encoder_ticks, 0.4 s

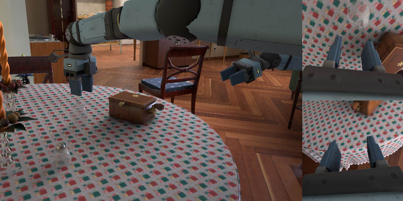R joints 70 17 -83 99 -124 27 16, 567 157 925, 27 88 -38, 96 -29 1, 52. L joints 96 44 -118 40 111 -79 20, 750 637 891, 0 0 -100, 47 -88 0, 40. Torso joints 195. Camera -41 901 1142, 78 -53 -33, -55 -84 4
2844,2239,1100,3170,642,2353,2225,52,3141,2551,710,2498,3313,1150,2275,40,195

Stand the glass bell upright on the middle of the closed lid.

2844,2239,1100,3171,642,2353,2225,52,3048,2444,749,2267,3340,1136,2169,40,195
